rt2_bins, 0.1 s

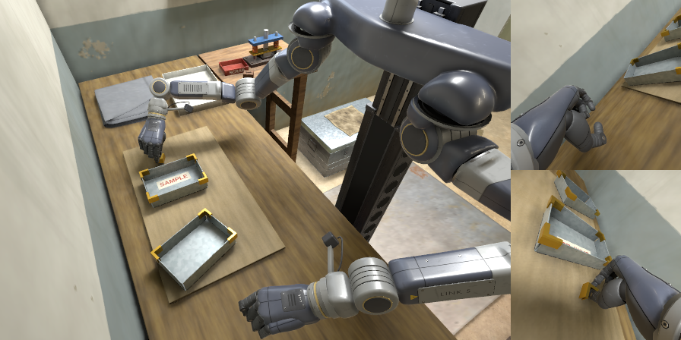R 553 -383 36, 23 8 -97, 49 85 18, 0, tips 15 37 124, 16 55 126, 7 44 67, -10 40 60, -21 39 54. L 504 267 129, 31 -15 -94, -85 40 -34, 14, tips 18 -26 106, 17 -68 108, 6 -44 74, -10 -40 66, -21 -39 59. Base. Camera 609 437 761, -33 -61 -72, -88 48 0

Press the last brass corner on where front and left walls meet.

0 128 128 140 128 128 128 255 128 128 128 128 128 128 128 128 128 128 128 128 128 128 128 128 128 128 128 128 128 216 128 128 128 128 128 128 128 128 128 128 128 128 128 128 128 128 128 128
